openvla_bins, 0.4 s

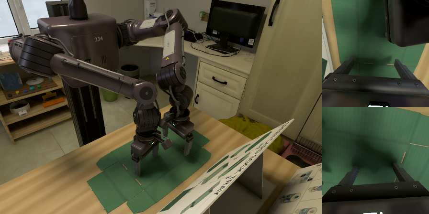R -52 201 740, -3 83 56, -56 45 -70, 94. L 56 138 776, -5 82 58, -66 -46 60, 106. Base. Camera 1395, 3 -83 -56

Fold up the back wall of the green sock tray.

108 114 146 128 128 128 220 128 135 132 128 128 128 246 128 128 128
